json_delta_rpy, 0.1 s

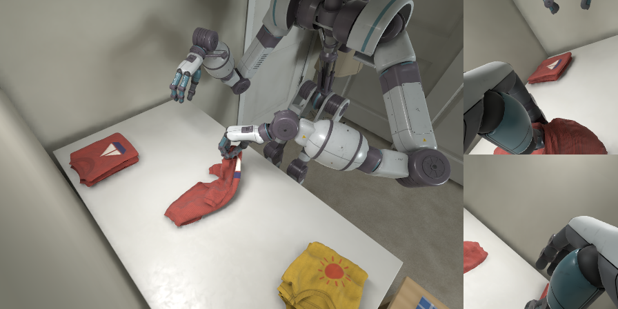R 621 -211 264, 40 16 -90, 84 34 43, 51, tips 21 22 153, 30 93 154, 6 94 155. L 610 52 154, 22 -23 -95, -67 67 -31, 0, tips 19 -45 154, 26 -64 155, 7 -61 153. Base. Camera 1062 527 841, -48 -49 -73, -75 66 5

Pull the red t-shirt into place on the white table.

{"left": {"position": {"x": -13.6, "y": -0.5, "z": -12.4}, "rotation": {"roll": 0.8, "pitch": 0.8, "yaw": 0.3}}}
